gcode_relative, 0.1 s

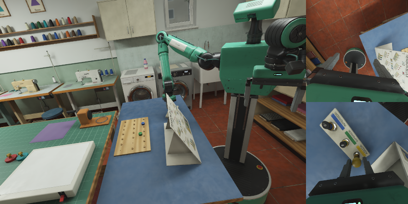R 163 -526 903, 0 0 -100, 27 96 0, 36. L 610 50 1253, 0 0 -100, 0 -100 0, 110. Base. Camera 1142 -34 1511, -75 -50 -44, -50 86 -12

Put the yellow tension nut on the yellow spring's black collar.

T1 G91 G1 X0.4 Y-0.1 Z0.4 A0.1 B0.0 C2.0 S35.8
